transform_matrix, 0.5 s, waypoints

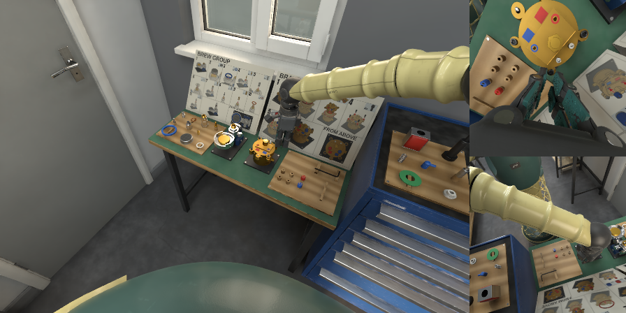R 789 172 841, -1 0 -100, 94 35 -1, 15. Camera 121 36 1472, 59 31 -74, 46 -89 0
matrix: -0.349 0.937 -0.007 0.789 0.937 0.349 -0.001 0.172 0.002 -0.007 -1.000 0.841; gripper: 0.015

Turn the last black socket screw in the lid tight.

matrix: -0.931 0.365 -0.004 0.800 0.365 0.931 -0.004 0.183 0.003 -0.005 -1.000 0.841; gripper: 0.000
